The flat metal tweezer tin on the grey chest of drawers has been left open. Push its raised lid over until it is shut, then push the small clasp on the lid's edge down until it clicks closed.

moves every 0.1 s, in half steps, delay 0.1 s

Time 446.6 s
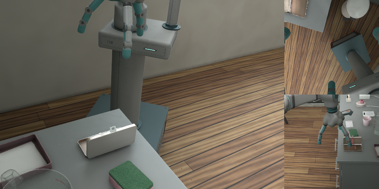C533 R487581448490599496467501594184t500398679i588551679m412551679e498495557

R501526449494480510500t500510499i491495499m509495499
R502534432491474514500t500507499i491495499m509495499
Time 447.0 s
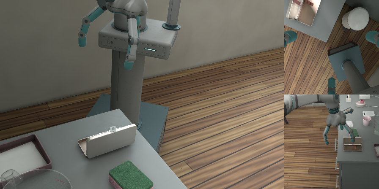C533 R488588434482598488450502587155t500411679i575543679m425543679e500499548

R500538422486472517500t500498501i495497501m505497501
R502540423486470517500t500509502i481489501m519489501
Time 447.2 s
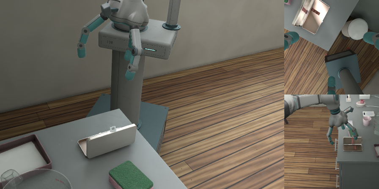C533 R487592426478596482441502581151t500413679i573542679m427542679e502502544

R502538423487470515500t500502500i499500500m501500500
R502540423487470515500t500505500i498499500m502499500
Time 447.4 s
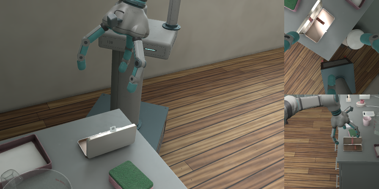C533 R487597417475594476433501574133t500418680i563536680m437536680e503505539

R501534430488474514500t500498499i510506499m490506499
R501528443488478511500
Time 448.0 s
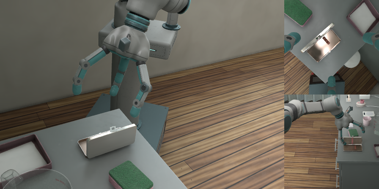C533 R487603404471589464421499562149t500416679i573542679m427542679e504510533

R497502500500498500500t500503500i499500500m501500500
R492512494499492504500t500515500i490494500m510494500
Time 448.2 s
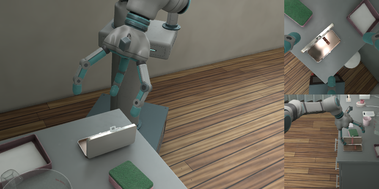C533 R487603404472589464421499561148t500416679i573542679m427542679e504510533

R487526487497488510500t500514500
R484544484497484513500t500508500i490494500m510494500
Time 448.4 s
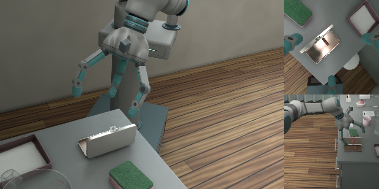C533 R486605402470588462418497558130t500428679i566538679m434538679e504511532

R484554482496480515500t500502500i490494500m510494500
R492556488498488512500t500501500i496498500m504498500
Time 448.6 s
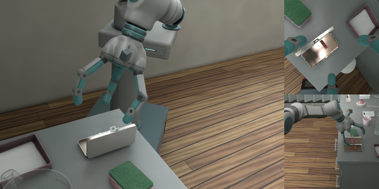C533 R484611400468586459415493551121t500429679i561535679m439535679e504513530

R501548496502498507500t500504500i496498500m504498500
R499528510503500505500t500496500
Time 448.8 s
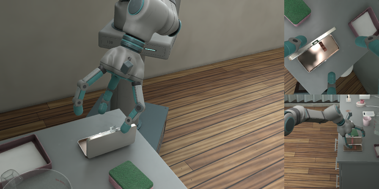C533 R484617400466585460414490550117t500430679i558534679m442534679e504515528

R491512524503502505500t500505499i487492498m513492498
R487500528503502505500t500504500i498499500m502499500
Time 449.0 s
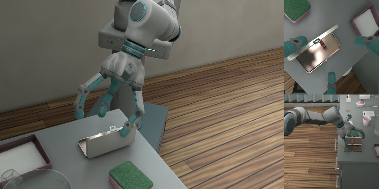C533 R483618402464585461415488551112t500429679i555532679m445532679e504515529

R488506529505502504500t500504500
R490510528505502504500t500502500
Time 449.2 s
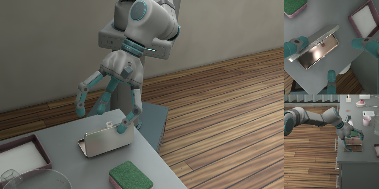C533 R482619405463585462415486551107t500434679i554531679m446531679e504514530

R488518527506502505500
R488522521505502507500
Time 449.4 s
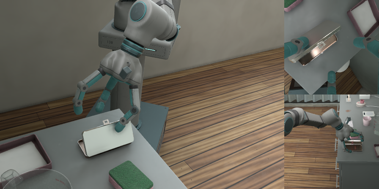C533 R480621409461585464416483551109t500434679i555532679m445532679e504513531

R487526515505502504500t500501500
R491526505506502505500
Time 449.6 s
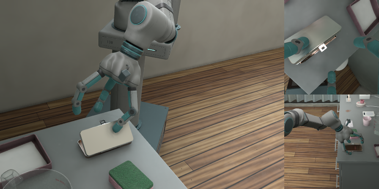C533 R479623410459585466417481552109t500435679i555532679m445532679e504514531

R495522491506502505500
R507508467506502505500
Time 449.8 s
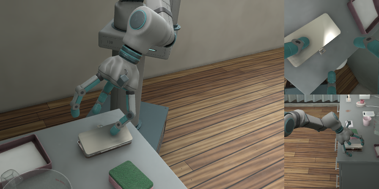C533 R478626410457585468417478552109t500435679i555532679m445532679e504516528

R517494449505502504500
R521494447505502504500
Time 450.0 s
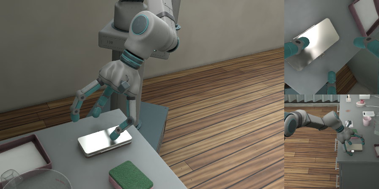C533 R480625404456585471418475552109t500435679i555532679m445532679e506520523

R518500457
R509500476502500501500
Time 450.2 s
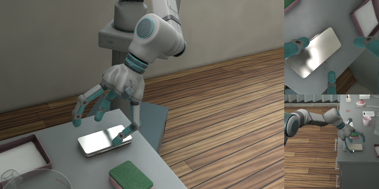C533 R482626399455585472419474552109t500435679i555532679m445532679e508525519

R502498491
hold
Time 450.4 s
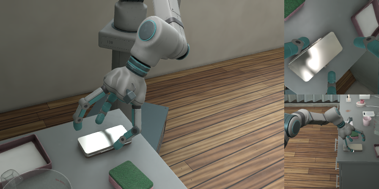C533 R482625398455585473419473552109t500435679i555532679m445532679e508526518

hold
hold
hold
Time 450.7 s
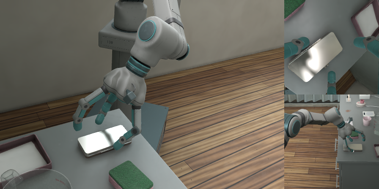C533 R482626398455585472419474552109t500435679i555532679m445532679e508525518

R500512500t500512500i490494500m510494500
R500524500
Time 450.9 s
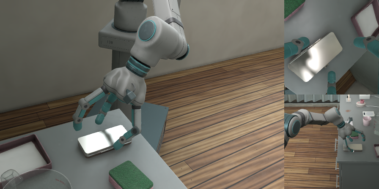C533 R482626398455585472419474552105t500438679i554531679m446531679e508526518

R499528502t500512500i490494500m510494500
R500522500t500512500i489494500m511494500
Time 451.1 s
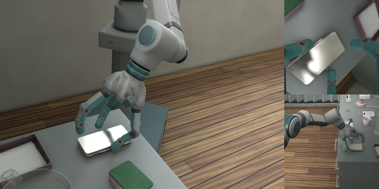C533 R482629398455585472419473552087t500447679i546527679m454527679e508527517

R500518500t500503499i496498499m504498499
R500512500t500504499i494497498m507496498
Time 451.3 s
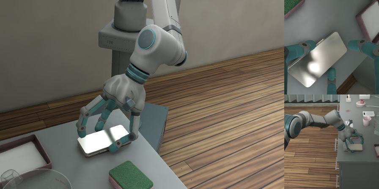C533 R482631398455585472419474552078t500451679i541524679m458526679e508528517

Rt500504498i495497498m506494497
R500502500t500509498i492495498m509492498
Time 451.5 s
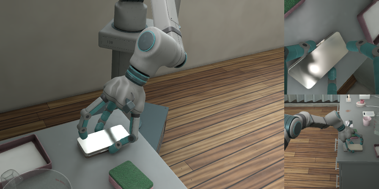C533 R482632398455585472419474552075t500451678i539523677m459526678e508528517

Rt500509498i493496498m509492498
Rt500509498i495497499
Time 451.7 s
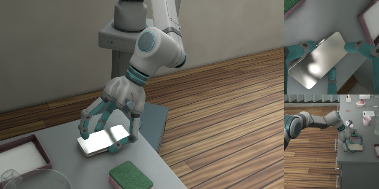C533 R482632398455585472419474552070t500452678i534520676m460526678e508528517

Rm508490497
hold
hold
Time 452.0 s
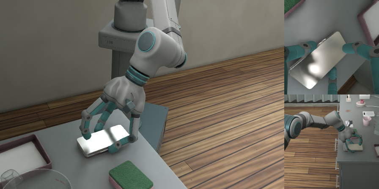C533 R482632398455585472419474552068t500453678i532518676m460526678e508528517

Rt500504499m504495499
R500498500t500501500m500500501
Rt500498500i502501500m498501500
R500496500t500496500i504503500m496502500
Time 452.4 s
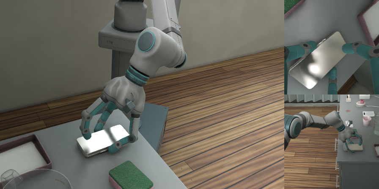C533 R482632398455585472419474552069t500452678i532518676m460528679e508528517

R500494500t500489500i514508501m490504499
R500490500t500478500i525514502m480509499
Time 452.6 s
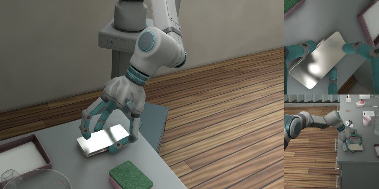C533 R482632398455585472419474552075t500449678i534520676m457529679e508528517

R500472503497500497500t500483500i523513502m484506500
R499450507495498496500
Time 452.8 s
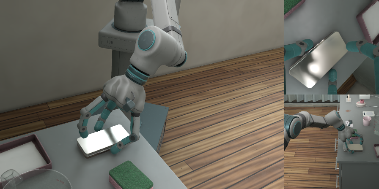C533 R482631398455585472419474552104t500435679i549529678m446534678e508526518

R499430517492496491500t500498500
R500422528489496488500i503501500
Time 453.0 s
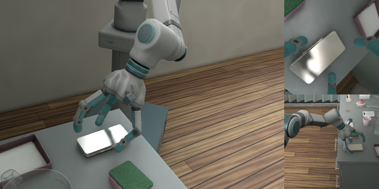C533 R482624399457585469417477551118t500431678i558534678m440535679e506521522

R499420538487496487500
R498430546487494487500
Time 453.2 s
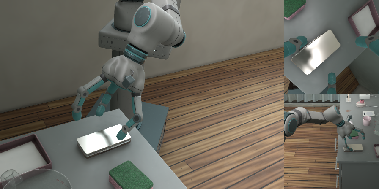C533 R482615403462585464416483551119t500430679i560534678m440535679e504513530

R499444541487494487500
R500460534490496487500
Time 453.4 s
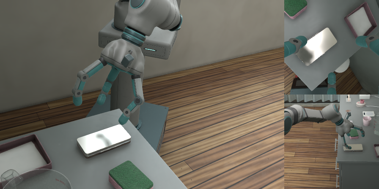C533 R482608408467585459414490550119t500430679i560534678m440535679e502507539

R499480520494498492500
hold
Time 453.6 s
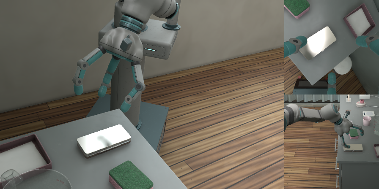C533 R483604411471585455413496549119t500430679i560534678m440535679e501505543

hold
hold
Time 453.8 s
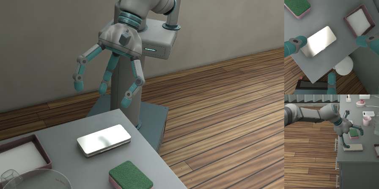C533 R482604411471584455413496549119t500430679i560534678m440535679e501505543

hold
hold
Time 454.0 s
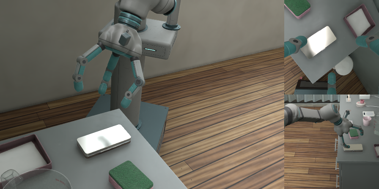C533 R482604411471585455413496549119t500430679i560534678m440535679e501505543

hold
hold
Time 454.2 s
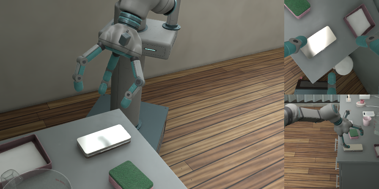C533 R482604411471585455413496549119t500430679i560534678m440535679e501505543

hold
hold
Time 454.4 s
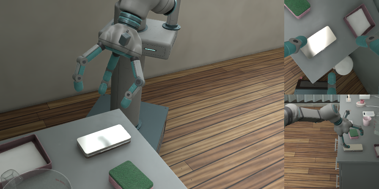C533 R482604411471585455413496549119t500430679i560534678m440535679e501505543

hold
hold
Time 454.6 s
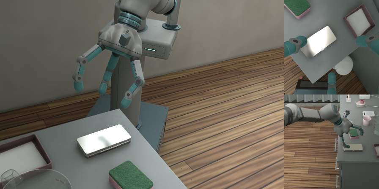C533 R482604411471585455413496549119t500430679i560534678m440535679e501505543

done
